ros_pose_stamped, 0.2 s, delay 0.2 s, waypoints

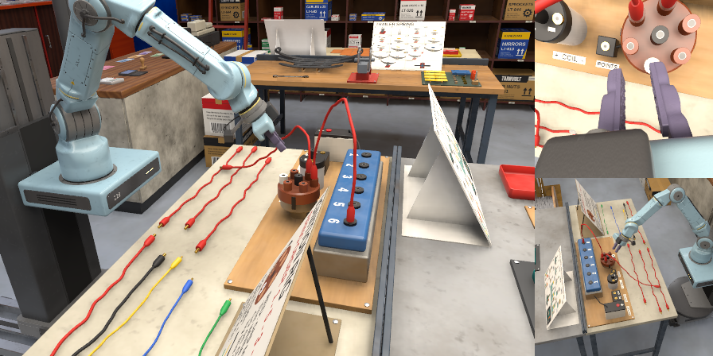R 674 -35 195, 55 20 -81, 36 -93 1, 22. Base. Camera 943 -998 575, -27 86 -43, 96 29 -3
pose: {position: {x: 0.6736, y: -0.0345, z: 0.1952}, orientation: {x: -0.935, y: -0.176, z: -0.302, w: 0.053}}
gripper: {position: 0.0218}
base: {forward: 0.0000, left: 0.0000, turn_left: 0.000}

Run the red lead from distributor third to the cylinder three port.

pose: {position: {x: 0.6319, y: -0.0037, z: 0.1966}, orientation: {x: -0.966, y: -0.137, z: -0.220, w: 0.027}}
base: {forward: 0.0002, left: -0.0001, turn_left: 0.000}
